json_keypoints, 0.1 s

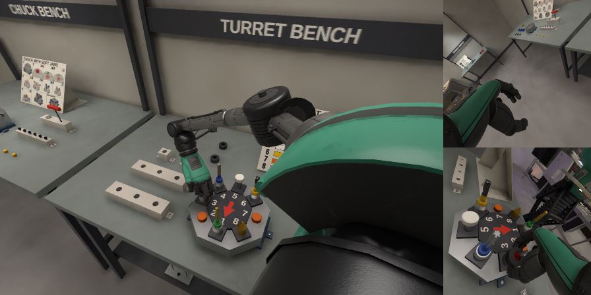R 404 -407 118, -1 -4 -100, -92 39 -1, 39, tips 15 18 124, 23 72 125, 6 72 126, -10 40 66, -21 39 60. L 455 406 448, -1 0 -100, -100 -1 1, 43, tips 15 -17 125, 24 -76 125, 6 -76 125, -10 -41 66, -22 -39 59. Base. Head -51 38. Camera 56 -67 679, 49 -61 -62, -78 -63 0
{"right": {"points": [404.5, -402.5, 238.3, 431.1, -418.8, 118.7, 376.7, -395.5, 118.1], "thumb": [14.8, 17.7, 124.5], "index": [23.3, 71.8, 125.3], "middle": [6.5, 72.0, 125.6], "ring": [-9.7, 40.4, 66.3], "little": [-21.0, 39.3, 59.7]}, "left": {"points": [455.9, 405.7, 567.8, 423.1, 405.9, 448.1, 486.4, 406.5, 447.5], "thumb": [15.3, -17.4, 124.5], "index": [23.7, -75.8, 125.4], "middle": [6.4, -75.7, 125.4], "ring": [-10.1, -40.6, 66.3], "little": [-21.5, -38.5, 59.5]}, "base": [0.0, 0.0, 0.000], "head": [-0.894, 0.664]}

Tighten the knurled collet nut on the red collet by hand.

{"right": {"points": [404.5, -402.9, 238.0, 426.7, -421.4, 118.4, 379.9, -393.5, 117.8], "thumb": [15.2, 17.9, 124.3], "index": [23.3, 67.0, 125.3], "middle": [6.5, 68.1, 125.5], "little": [-20.8, 39.3, 59.8]}, "left": {"points": [455.8, 405.6, 567.9, 423.1, 405.8, 448.1, 486.4, 406.4, 447.6], "middle": [6.3, -76.1, 125.2], "ring": [-10.2, -40.7, 66.1], "little": [-21.0, -38.6, 59.2]}, "base": [0.0, -0.1, 0.000]}
